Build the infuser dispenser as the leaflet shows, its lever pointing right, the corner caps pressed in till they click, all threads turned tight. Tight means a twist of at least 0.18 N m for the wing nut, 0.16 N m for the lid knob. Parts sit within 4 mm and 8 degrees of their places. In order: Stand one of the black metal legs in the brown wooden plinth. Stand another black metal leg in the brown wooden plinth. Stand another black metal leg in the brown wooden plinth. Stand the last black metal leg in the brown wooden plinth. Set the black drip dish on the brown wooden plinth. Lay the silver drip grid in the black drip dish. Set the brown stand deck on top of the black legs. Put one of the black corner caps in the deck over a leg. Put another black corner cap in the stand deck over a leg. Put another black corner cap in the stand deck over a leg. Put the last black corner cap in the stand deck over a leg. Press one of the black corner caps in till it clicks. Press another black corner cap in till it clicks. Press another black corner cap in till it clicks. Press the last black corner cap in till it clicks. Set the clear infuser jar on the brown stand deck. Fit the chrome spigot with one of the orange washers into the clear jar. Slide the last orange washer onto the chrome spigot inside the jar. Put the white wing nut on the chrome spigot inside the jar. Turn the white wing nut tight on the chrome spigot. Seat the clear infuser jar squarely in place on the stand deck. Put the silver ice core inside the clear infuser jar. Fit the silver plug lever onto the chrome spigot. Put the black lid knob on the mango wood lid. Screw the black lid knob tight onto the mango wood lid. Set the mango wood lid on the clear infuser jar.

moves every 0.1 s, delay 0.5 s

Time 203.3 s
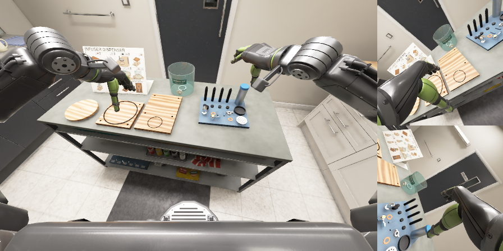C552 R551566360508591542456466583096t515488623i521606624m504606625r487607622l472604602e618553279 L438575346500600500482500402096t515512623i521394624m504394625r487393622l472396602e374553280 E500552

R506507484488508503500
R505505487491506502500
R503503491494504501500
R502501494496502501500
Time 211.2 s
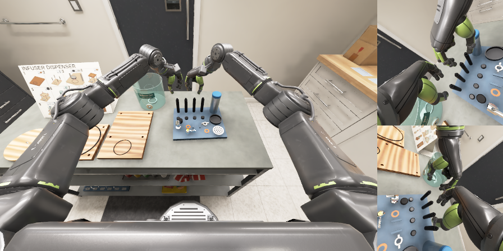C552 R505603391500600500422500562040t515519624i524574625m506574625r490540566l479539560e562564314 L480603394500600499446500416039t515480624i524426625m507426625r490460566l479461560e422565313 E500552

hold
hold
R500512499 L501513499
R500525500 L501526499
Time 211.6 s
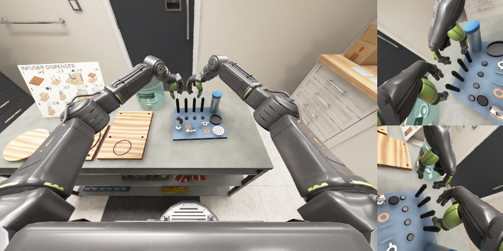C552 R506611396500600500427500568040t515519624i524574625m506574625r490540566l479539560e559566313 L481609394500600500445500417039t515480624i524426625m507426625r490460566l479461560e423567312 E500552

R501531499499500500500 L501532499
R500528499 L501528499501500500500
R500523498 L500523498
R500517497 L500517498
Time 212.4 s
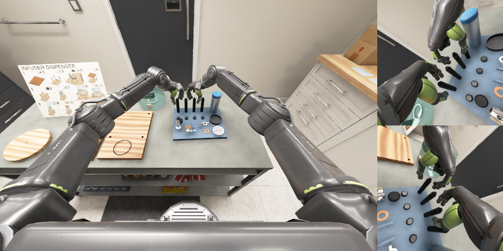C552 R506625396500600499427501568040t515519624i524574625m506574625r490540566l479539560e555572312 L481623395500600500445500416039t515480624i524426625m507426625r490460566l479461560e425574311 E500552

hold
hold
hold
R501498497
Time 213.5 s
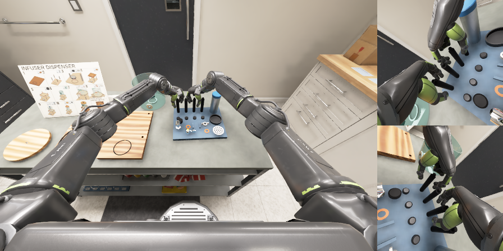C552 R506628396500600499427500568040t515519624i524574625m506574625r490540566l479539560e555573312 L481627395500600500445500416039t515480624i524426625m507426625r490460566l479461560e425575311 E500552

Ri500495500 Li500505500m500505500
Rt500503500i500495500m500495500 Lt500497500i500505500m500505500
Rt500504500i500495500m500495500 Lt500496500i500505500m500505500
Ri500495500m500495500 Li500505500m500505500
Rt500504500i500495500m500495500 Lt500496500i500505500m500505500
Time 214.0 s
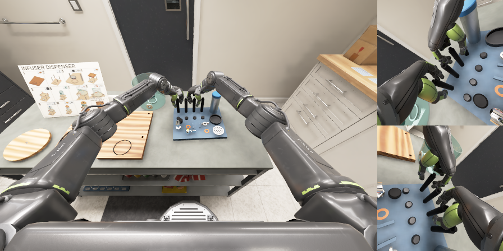C552 R506628396500600499427500568029t515524624i524568625m506569625r490540566l479539560e555573312 L481627395500600500445500416029t515475624i524432625m507432625r490460566l479461560e425575311 E500552

Rt499504500i500495500m500495500 Lt499496500i500505500m500505500
Rt499504500i500495500m500495500 Lt499496500i500505500m500505500
Rt500502500i500494500m500495500 Lt500501500i500506500m499500500
Ri500499499m500499499 Lt500497499i500502499m499501499
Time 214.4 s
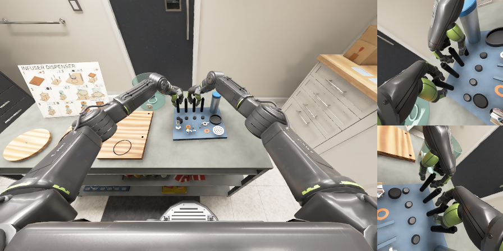C552 R506628396500600499427500568018t516529624i524562625m506562625r490540566l479539560e555573312 L481627395500600500445500416018t516471624i524438625m507438625r490460566l479461560e425575311 E500552

Rt501507498i499498498m500498498r500500499l500500499 Lt501492498i499502499m499503499r500500499l500500499
Rt501512497i499497498m500497498r500500497l501500497 Lt501489497i499502498m500504498r500500497l501500497
Rt501513496i499495498m500495498 Lt501492498m500503499
Rr500500497 Lt501492498i499504498m500504498r500500497
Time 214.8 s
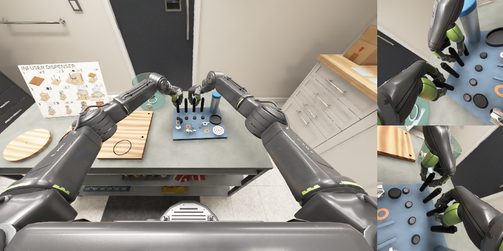C552 R506628396500600499427500568012t515530625i524557626m506558626r490540566l479539560e555573312 L481627395500600500445500416012t515470625i524443626m507442626r490460566l479461560e425575311 E500552

Ri499494498m500494498r500500497l501500498 Lr500500497l501500498
R500496497l501500498 Li499504499l500500498
R500492497m500494497r500500497l500500498 L500496498r500500497l500500498
R501484497500502500500r500500497l500500498 L500494498r500500497l500500498
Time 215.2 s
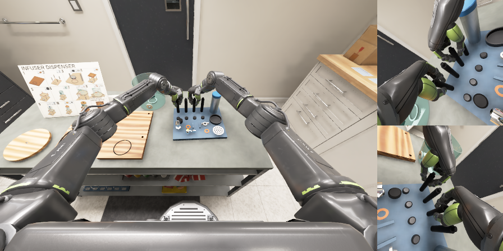C552 R506628396500600499427501568010t515532624i524557625m506558625r490540564l479539557e555573312 L481627395500600500445500416011t515468624i524443625m506442625r490460564l479461557e425575311 E500552

R502475497500505500500 L500493499
R504473495500511500500r500501497l500501498e518489500 L500492499t500493498r500499498l500499498
R506477493500519500500 L500491498
R508481492500525500500 L500489498t500492498r500499498
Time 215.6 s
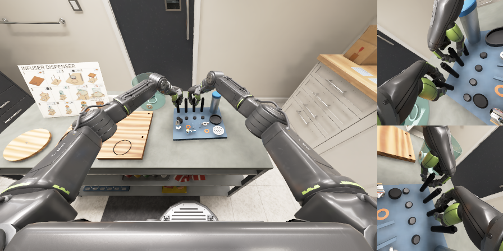C552 R506627396500600499427500568010t515533624i524557625m506558625r490540561l479539555e555573312 L481626395500600500445500416011t515468624i524443625m506442625r490460561l479461555e425575311 E500552

R508481491500528500500r500501499l500501499 L500487498t500491497i499505498m500505498r500499499l500499499
R508481491500529500500 L499486495500501500500t500490497r500499499e497492502
R508481491500529501500 L498487490500503500500t501489497i499506498l500499499
R507481492500529501500r499501499l500501499 L496489487500504500500r499499499
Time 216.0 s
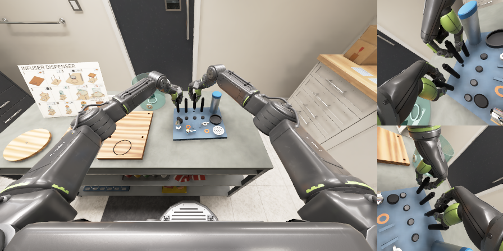C552 R507618394500600500439501579010t515533624i524557625m507558625r490541557l479540552e563569312 L481624395500600500445500416011t515468624i524443625m506442625r490459558l479460553e425574311 E500552

R507482492499529500500 L495491484500505500500
R507482491499529500500 L495492483500505500500
R508481491500529500500 L495492482499505500500
R508481492500528500500e487487505 L496492483499505500500
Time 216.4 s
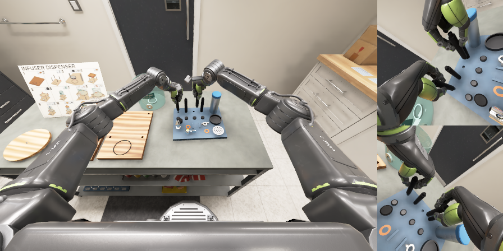C552 R511610391500600500476500597010t515533624i524557625m507558625r490541557l478541552e569566312 L480619393500600500443500418010t515468624i524443625m506442625r490458557l478459552e422572311 E500552

R508481492499529500500 L496491483500506500500
R508481492499529500500 L495492483500506500500
R508481491500528500500 L495491483500505500500
R507484492500525499500 L496493484500504500500
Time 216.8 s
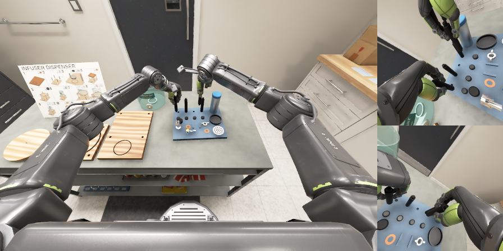C552 R515602388499600500524500597010t515533624i524557625m507558625r490542556l478542551e567563313 L478615386500600500437500422010t515468624i524443625m506442625r490458556l478458551e415572309 E500552

R506487493500521499500 L497494487500504500500
R504491495500514500500 L498495492
L500497496499501500500
R502498499
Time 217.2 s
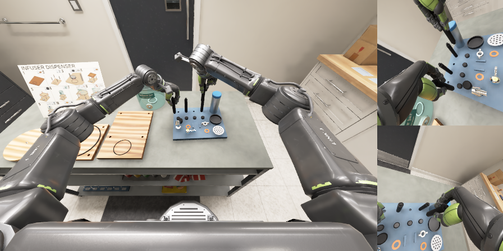C552 R518595385499600500558500582010t515533624i524557625m507558625r490542556l478542551e561558315 L476612380500600500432500427010t515468624i524443625m506442625r490458556l478458551e409572306 E500552

hold
Lm500506497r500499499
hold
hold
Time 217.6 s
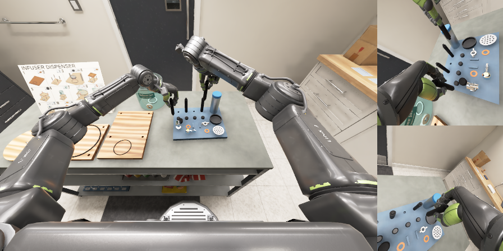C552 R519591384500600500574500567010t515533624i524557625m507558625r490542556l478542551e557556315 L475611377500600500429500430010t515468624i524443625m506442625r490458556l478458551e406572305 E500552

R501500499
hold
hold
hold
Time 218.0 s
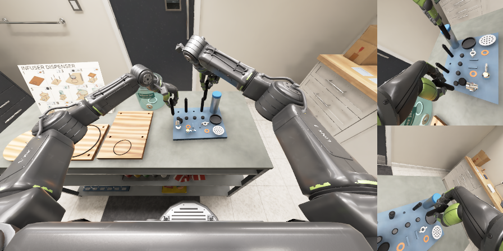C552 R519591384500600500574500568010t515533624i524557625m507558625r490542556l478542551e557556315 L475611377500600500429500430010t515468624i524443625m507442625r490457556l478458551e406572305 E500552

B500502500
B500508500
B500517500
B499527500
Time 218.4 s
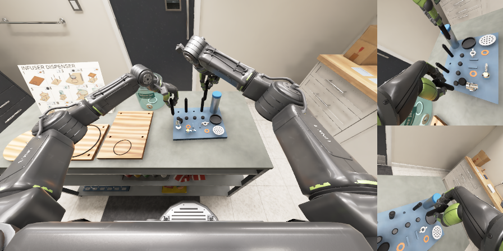C552 R519592384500600500574500568010t515533624i524557625m507558625r490542556l478542551e557556315 L475611377500600500429500430010t515468624i524443625m507443625r490457556l478458551e406572305 E500552

B499536500
B499543500
B499549500
B499555500
B499558500
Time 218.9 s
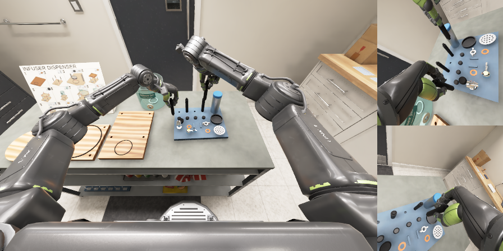C552 R519592384499600500574501568010t515533624i524557625m507558625r490542556l478542551e553556315 L475611377499600500429499430010t515468624i524443625m507443625r490457556l478458551e402572305 E500552

B499560500
B499562501
B499561501
B499559500
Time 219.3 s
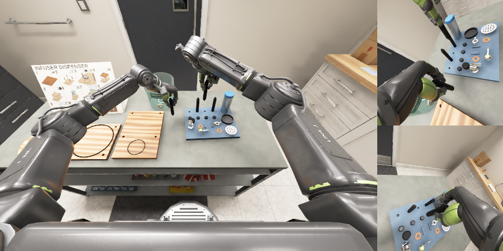C552 R519592384500600500574500568010t515533624i524557625m507558625r490542556l478542551e556556315 L475611377500600500429500430010t515468624i524443625m507443625r490457556l478458551e406572305 E500552

B499555500
B499551500
B499544500
B499537500
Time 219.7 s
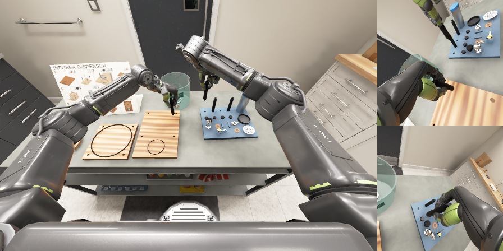C552 R519592384500600500574500568010t515533624i524557625m507558625r490542556l478542551e553556315 L475611377500600500429500430010t515468624i524443625m507443625r490457556l478458551e403572305 E500552

B499529500
B500521500
B500512500
hold
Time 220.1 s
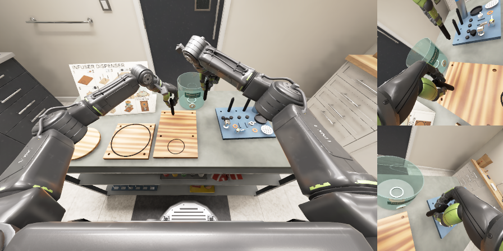C552 R520592384500600500574500568010t515533624i524557625m507558625r490542556l478542551e556556315 L476611377500600500429500430010t515468624i524443625m507443625r490457556l478458551e405572305 E500552

hold
hold
L500498498
hold
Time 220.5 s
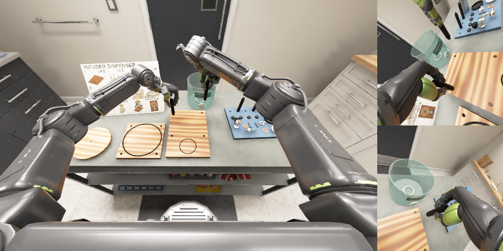C552 R520591384500600500574500568010t515533624i524557625m507558625r490542556l478542551e558556315 L476611377500600500429500430010t515468624i524443625m507443625r490457556l478458551e407572305 E500552

hold
hold
hold
hold
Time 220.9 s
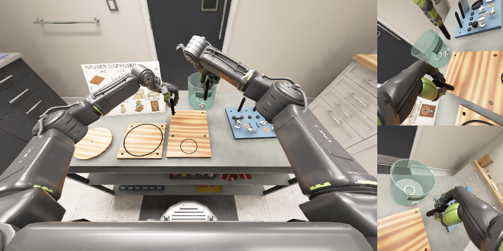C552 R519592384500600500574500568010t515533624i524557625m507558625r490542556l478542551e556556315 L475611377500600500429500430010t515468624i524443625m507443625r490457556l478458551e405572305 E500552

R502513502500501500500 L502502506
R502527506500503500500 L502506514
R502534508500504500500 L501508518
R502532509501504500500 L501508518500500501500
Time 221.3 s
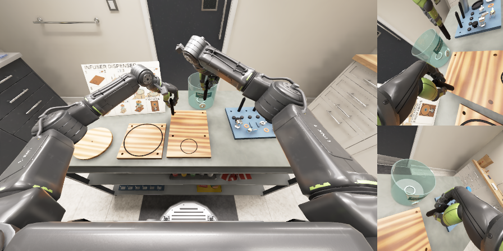C552 R519592384500600500574500568010t515533624i524557625m507558625r490542556l478542551e557556315 L475611377500600500429500430010t515468624i524443625m507443625r490457556l478458551e406572305 E500552

R502532508501503500500 L502508517
R502532507500503500500t502511497m499493497r500501500 L502507516501500501500
R503532507500504500500 L502507517
R502529506501503500500 L502506516
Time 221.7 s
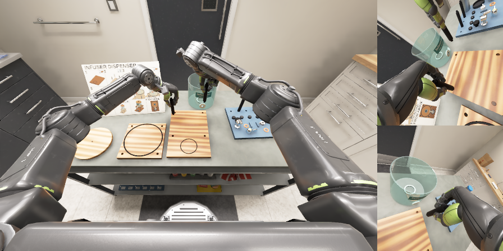C552 R519599386500600500576500566010t515533624i524557625m507558625r490542556l478542551e554560315 L475613381500600500429500430010t515468624i524443625m507443625r490457556l478458551e410572307 E500552

R501518503501502501500 L501504509
R502505500
R501498498
hold
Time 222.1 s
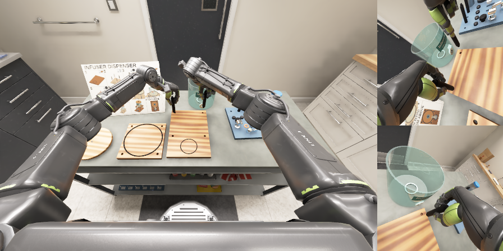C552 R520614390500600499579500562010t516533624i524557625m506558625r490542556l478542551e548566314 L476617389499600499429499430010t515468624i524443625m507443625r490457556l478458551e418572310 E500552

hold
Rt499511497m500495498
R500501498 L501502499
R500506498 L501507498
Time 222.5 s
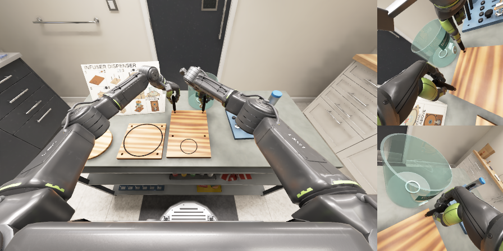C552 R521621392499600500580500560009t517533624i524557625m506557625r490543556l478542551e546568313 L476619392499600500429499430010t515468624i524443625m507443625r490457556l478458551e421572310 E500552

R500508498499500501500 L500509498
R501507498 L500508498
R501505498 L501506498
R501505498 L501506498i499505498m499506497
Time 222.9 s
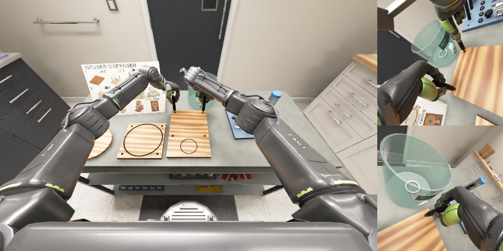C552 R521621392499600500580500560009t517533624i524557625m506557625r490543556l478542551e546568313 L476619392499600500429499430010t515468624i524443625m507443625r490457556l478458551e421572311 E500552

R501505498e496499500 L501505498
R501506498e496498500 L500505498
R501503499e495497500 L500504499
R501502498
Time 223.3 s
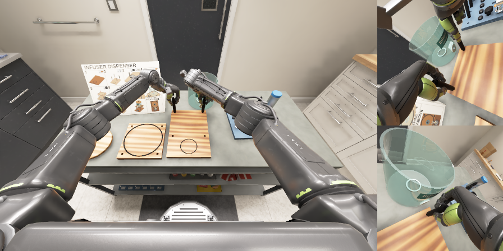C552 R520624392498600499580502560009t516533624i524557625m506557625r490543556l478542551e545570313 L476623392499600500429499430010t515468624i524443625m507443625r490457556l478458551e422574310 E500552

R501502498500500500500
hold
hold
Rt499506499i499498500m500497499 Lt500495498i500502499m500503499
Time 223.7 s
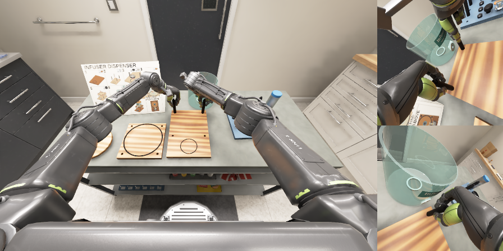C552 R520627392499600500580501560009t516533624i524556625m506557625r490543556l478542551e545569313 L476625393499600500429499430010t515468624i524443625m506443625r490457556l478458551e422575310 E500552

Rt500501500i500501500m500500501 Lt500499500i500500501m500500501
Rt500498500i500502500m500502500 Lt500502500i500498500m500498500
Rt500496500i500504500m500504500 L500502498t500504500i500496500m500496500
Rt500490499i501513500m500512499r500499502l500499501 Lt500510500i500487499m500487500r500501502l500501501
R501499498t499490500i500512500m500512500r500497503l501498505 Lt500512500i500485500m500485500r501503503l500501504
Rt499495500m500508500r500498506l500499503 Lt500507500m500489500r500502506l500501503
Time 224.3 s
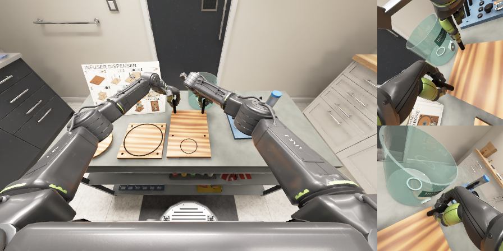C552 R520627392499600500580501560010t516532624i524557625m506557625r490543556l478542551e545569314 L476626393499600500429499430010t515469624i524443625m506443624r490457556l478458551e423575311 E500552

Rt499500500r500499504l501498506 Lm500495500r500501504l501501505
Ll501501504
Rr500500502 Lr500499504l500500503
R501493498r500500502l500500502 L501496499l500500502
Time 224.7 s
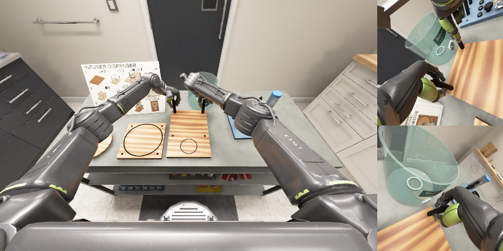C552 R520628392499600500580501560025t516525624i525565625m506565625r490542557l478542551e545570313 L476627392499600500429499430026t515475624i524435625m506434625r490458557l478459552e422576310 E500552

R501484498i499500500r500500502 L501492498r500500502
R501474498r500500502 L501488498r500500502
R501465498r500500502 L500484498r500501501l501500501
R501459498500498500500r500500502 L500481498
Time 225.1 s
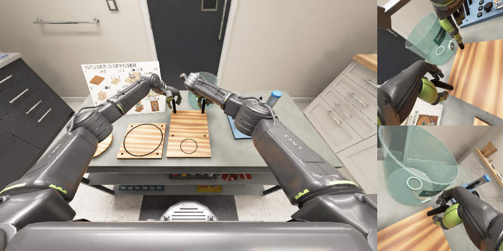C552 R520628392499600500580501560033t515523624i524571625m506570625r490540562l479539558e545570313 L476627392499600500429499430039t515480624i524426625m506427625r490460562l478460557e422576310 E500552

R500460499500493500500 L500481498l501501501
R500467500500488500500 L501482499
R499477500500484500500 L501481499
R499483500500480500500 L501481499
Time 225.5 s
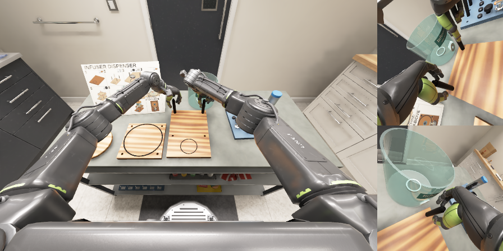C552 R520620391499600500580501560032t515523624i523571625m506570625r490540564l478539559e547566314 L476624392499600500429499430039t515480624i524426625m506427625r490459565l478460559e421574310 E500552

R499484501500476500500e520493500 L501482498e500489503
R498485502500474500500e521494498 L502482497
R498486502501472500500e521495498 L504482495500501500500
R497489502501471500500 L509486492500503500500
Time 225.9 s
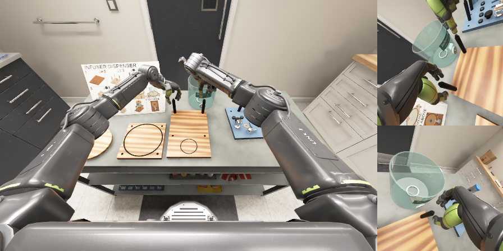C552 R520605392499600500572501569032t515523624i523571625m506570625r490540566l478539559e553560315 L476616392499600500429499430039t515480624i524426625m506427625r490460566l479461560e421571311 E500552

R498490502500471500500 L514492488500504500500
R498493502500471500500 L518497485500504499500
R498495502501471500500 L519500485500504499500
R497498502501471500500 L518501485500504500500
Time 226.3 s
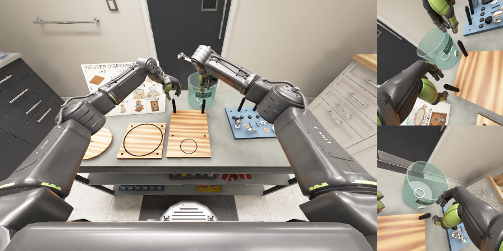C552 R519599393499600499543501590032t515523624i523571625m506570625r490540566l478539559e563558314 L476609392499600500429499430039t515480624i524426625m506427625r490460566l479461560e419567312 E500552

R497498502500471500500 L518500484500505500500
R498499502500474500500 L516500486500504500500
R498499501501479500500 L513500489500503499500
R498499500501486500500 L509500492500502499500
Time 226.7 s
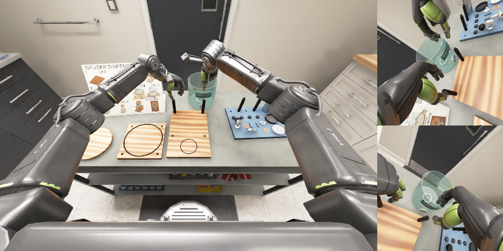C552 R518596395500600500496500600032t515523624i523571625m506570625r490540566l478539559e569558313 L483606387499600500424500434039t515480624i524426625m506427625r490460566l479461560e419568311 E500552

hold
hold
hold
hold
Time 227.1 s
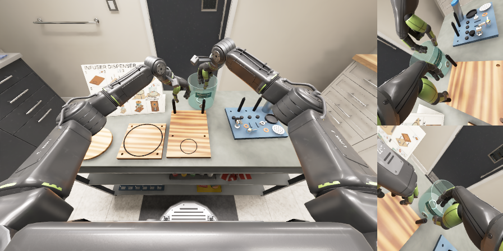C552 R516596396500600499463500593032t515523624i523571625m506570625r490540566l478539559e570559313 L490607382499600500421500439039t515480624i524426625m506427625r490460566l479461560e420569311 E500552

hold
B500495500
B500487500
B500477500
